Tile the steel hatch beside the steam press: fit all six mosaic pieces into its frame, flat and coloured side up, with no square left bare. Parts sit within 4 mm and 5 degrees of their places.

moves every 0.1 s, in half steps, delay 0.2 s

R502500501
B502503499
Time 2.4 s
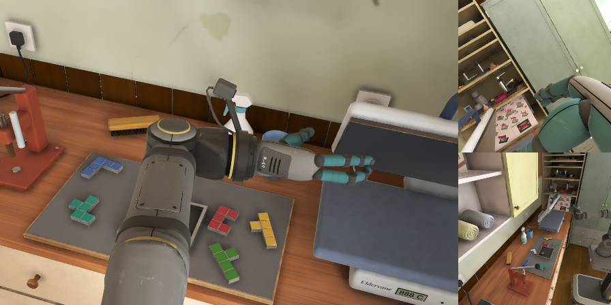C539 R543588367579515559561489422080t513490603i518589604m503590605e491584281

B506511497
B512522494
B518533492
B524542489
B528549487
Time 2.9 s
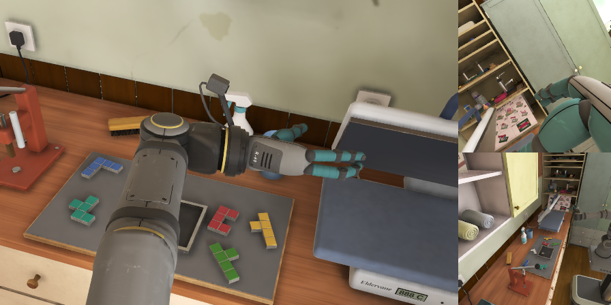C539 R538588371580515558560489421080t513490603i518589604m503590605e484584287

B530554486
B531557485
B532557485
B531554486
B528550487
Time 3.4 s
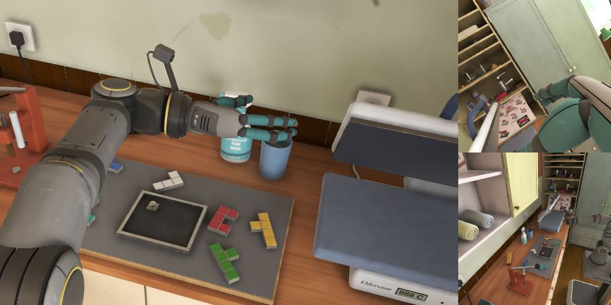C539 R519588388583515554556489418080t513490603i518589604m503590605e465584303

B524544488
B520535490
B514525493
B508514496
hold
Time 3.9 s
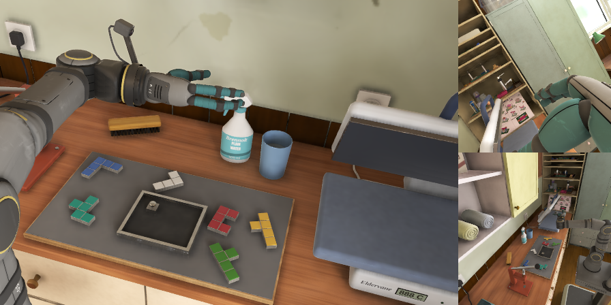C539 R504588404585515551552489416080t513490603i518589604m503590605e444583322

hold
hold
hold
hold
hold
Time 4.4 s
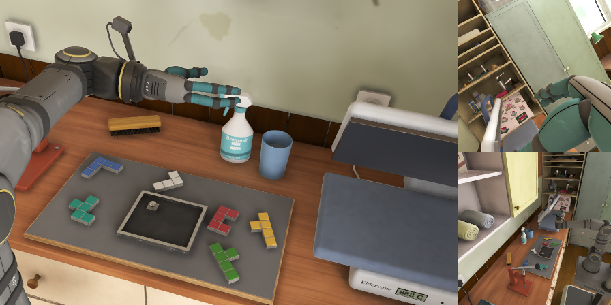C539 R503588404585515550552489415080t513490603i518589604m503590605e441583325

hold
R503506503496500498500t500505501i500495501m500495500
R506514505491498496500t500510501i500490501m500489500
R511526509484496493500t500511501i500488501m500488500
R516538514476496491500t500512500i500489500m500488500
R520552520466494489500t500511500i500489500m500488500
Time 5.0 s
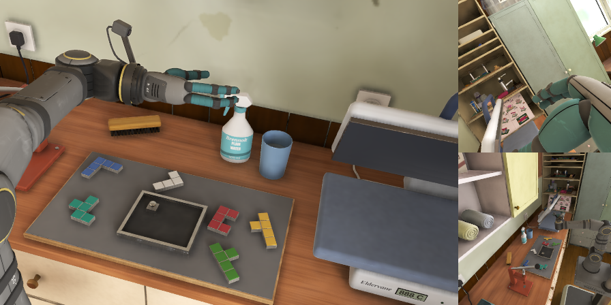C539 R503590405585515550552485416072t513497605i518581606m503582605e441584326

R522562523456492486500t500504500i500499500m500498500
R522572523449488488500t501518498i500489499m500494499
R523578522443486490500t500504500i500497500m500496500
R523582522440484492500t501513498i500491499m500493499
R523584522438482496500t500496500i500502500m500499500
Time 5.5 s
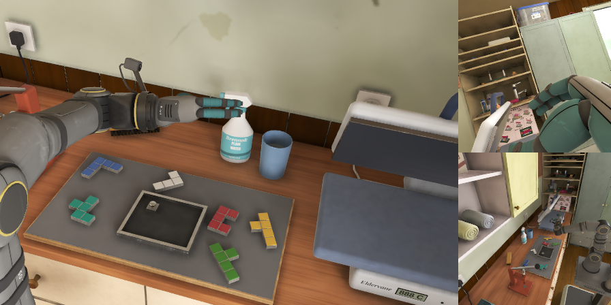C539 R507603410584524550555455429042t513514604i518567605m503570605e443584329

R521584521439478499500i500502500
R520584518437476502500
R519584517437474504500
R517584516438470507500
R516586514438466511500
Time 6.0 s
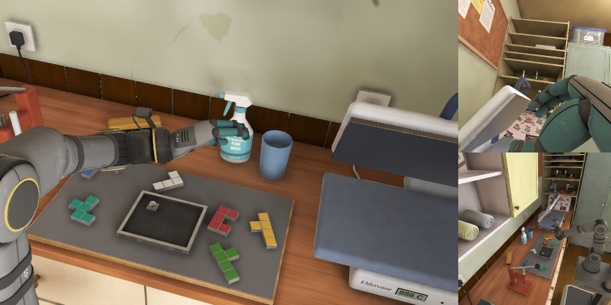C539 R512625414575548544563427474043t513512604i518567605m503568605e445584332

R517586512439464514500
R514584513440462517500
R514584513443458520500
R513586510443454525500
R512586508446452528500
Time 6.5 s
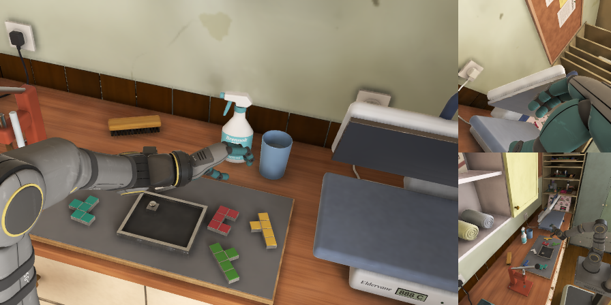C539 R515644417559573535570432523043t513512604i518567605m503568605e446584332

R512586508448450531500
R509584509452450533500
R506564505465460528500
R504540506480472520500
R502526505490482513500e495508531
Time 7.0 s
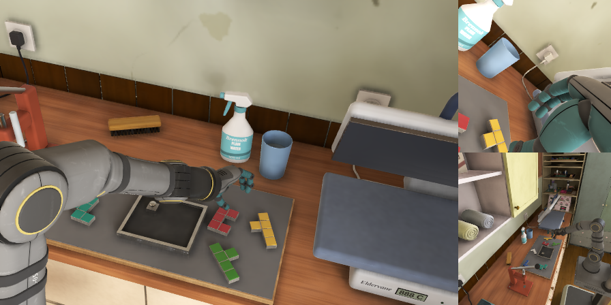C539 R517665418529594516563468571043t513512604i518567605m503568605e451585335

R501520503491486509500e480508539
R500516504491488509500
R504514500490488508500
R504518500490488508500
R504524500488484512500
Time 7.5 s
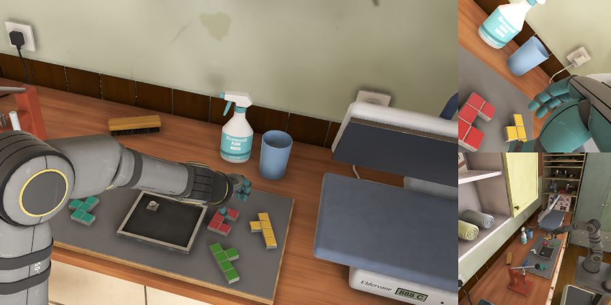C539 R516671419517598510554482582043t513512604i518567605m503568605e450587344

R505536502485478519500
R505540502486476522500
R504534502487480518500
R503520499492488512500
R501510498497494507500
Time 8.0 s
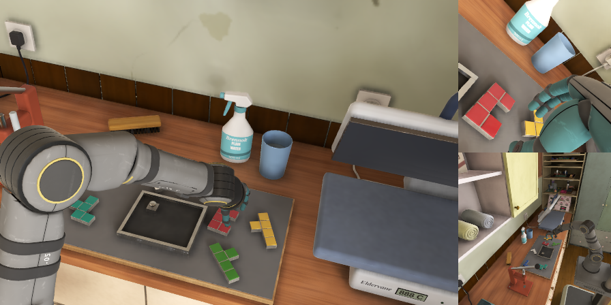C539 R517678419503600501541497591043t513512604i518567605m503568605e454592352

hold
hold
hold
R496506505
R491512509
R486522511
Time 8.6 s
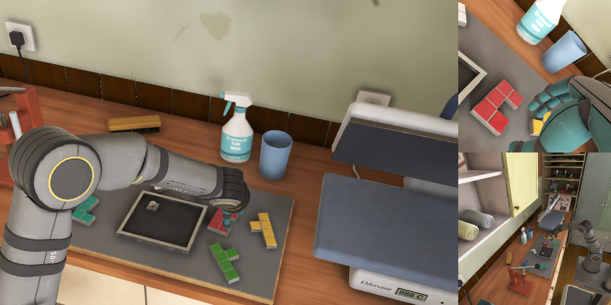C539 R517680418500600500539500592043t513512604i518567605m503568605e455593354

R485530513
R486536511500498500500
R489538510
R493534506
R497528503
